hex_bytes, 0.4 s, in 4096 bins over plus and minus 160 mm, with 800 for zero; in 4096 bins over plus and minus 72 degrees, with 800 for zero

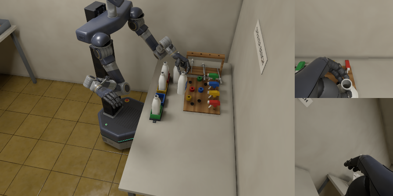R -201 1022 970, 54 65 -54, 46 -76 -46, 96, tips 15 -12 123, 21 106 124, 4 106 125, -13 107 122, -28 104 102. L 217 1056 1295, 2 77 -64, -100 1 -2, 21, tips 15 -28 124, 24 -64 125, 6 -64 125, -10 -43 56, -22 -42 51. Base. Camera 1331, -2 71 71, 100 3 0

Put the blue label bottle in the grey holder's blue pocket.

7FC7FF8018008008000008008008008008008008008008008008008008008008007A1CB68AB8AE802734F0480080080080180D804800800800800800800800800800800800800
